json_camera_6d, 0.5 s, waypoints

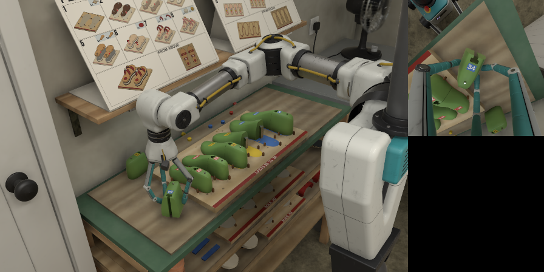R -104 176 1108, 5 85 52, -95 -12 28, 40, tips 0 -48 199, 15 9 197, -10 9 198. Base. Camera 785, -5 -85 -53
{"arm": {"position": [-0.104, 0.176, 1.108], "rotation": [-0.300, 0.513, -0.804, -0.953, -0.117, 0.281], "gripper": 0.040, "thumb": [0.000, -0.048, 0.199], "index": [0.015, 0.009, 0.197], "middle": [-0.010, 0.009, 0.198]}, "base": [0.000, 0.000, 0.000]}

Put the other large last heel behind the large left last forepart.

{"arm": {"position": [-0.104, 0.166, 1.101], "rotation": [-0.300, 0.513, -0.804, -0.952, -0.116, 0.282], "gripper": 0.025, "thumb": [0.000, -0.027, 0.197], "index": [0.015, -0.001, 0.196], "middle": [-0.004, -0.010, 0.193]}, "base": [0.000, 0.000, 0.000]}
